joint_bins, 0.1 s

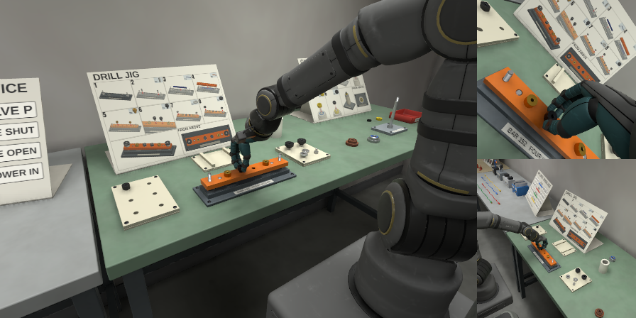R joints 46 -9 54 129 3 19 8, 449 64 60, 0 0 -100, 100 -1 0, 13, tips 13 27 105, 20 52 105, 5 52 105. Torso joints 431. Base. Camera -49 383 369, 76 -48 -44, -53 -85 0

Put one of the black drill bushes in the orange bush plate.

129 128 129 129 127 127 129 0 128 128 128 128 128 128 128 128 128 128 128 128 128
